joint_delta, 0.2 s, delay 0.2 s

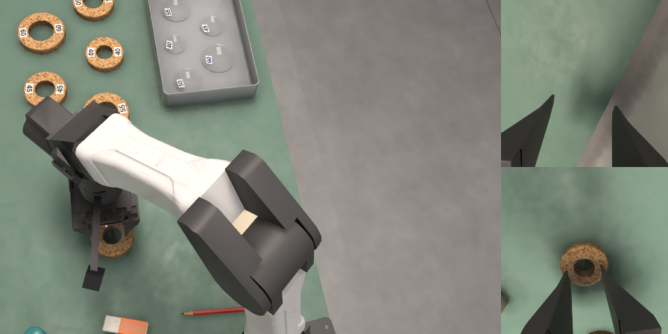R joints 35 14 108 56 92 42, 293 -112 835, 5 -2 -100, 12 99 -1, 39. L joints 0 26 77 79 88 3, 397 292 904, -3 -4 -100, -5 100 -4, 75. Camera 15 -126 1705, 35 -23 -91, -28 -95 13

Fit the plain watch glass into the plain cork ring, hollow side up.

R500500512479507500499
